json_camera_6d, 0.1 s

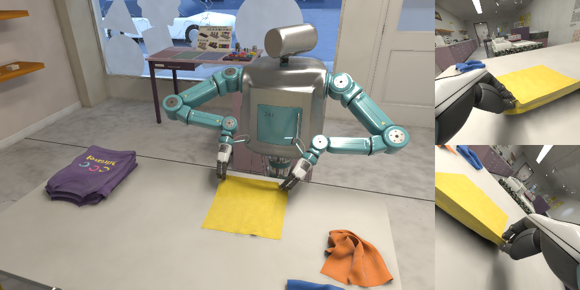R 22 134 1331, -7 94 33, -33 29 -90, 0, tips 18 47 122, 25 55 125, 5 50 122. L 264 166 1252, -55 71 43, 25 -36 90, 0, tips 15 -43 124, 21 -50 125, 4 -46 126. Base. Camera 1618, -4 -88 -48
{"right": {"position": [0.022, 0.134, 1.331], "rotation": [0.942, 0.169, -0.288, -0.328, 0.295, -0.898], "gripper": 0.000, "thumb": [0.018, 0.047, 0.122], "index": [0.025, 0.055, 0.125], "middle": [0.005, 0.050, 0.122]}, "left": {"position": [0.264, 0.166, 1.252], "rotation": [-0.797, -0.604, -0.023, 0.246, -0.358, 0.901], "gripper": 0.000, "thumb": [0.015, -0.043, 0.124], "index": [0.021, -0.050, 0.125], "middle": [0.004, -0.046, 0.126]}, "base": [0.000, 0.000, 0.000]}

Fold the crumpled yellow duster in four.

{"right": {"position": [0.028, 0.134, 1.348], "rotation": [0.943, 0.172, -0.283, -0.325, 0.307, -0.894], "gripper": 0.000, "thumb": [0.019, 0.071, 0.108], "index": [0.019, 0.036, 0.115], "middle": [0.005, 0.044, 0.119]}, "left": {"position": [0.269, 0.166, 1.270], "rotation": [-0.798, -0.602, -0.026, 0.253, -0.374, 0.892], "gripper": 0.000, "thumb": [0.020, -0.077, 0.106], "index": [0.018, -0.025, 0.113], "middle": [0.005, -0.034, 0.118]}, "base": [0.000, 0.000, 0.000]}
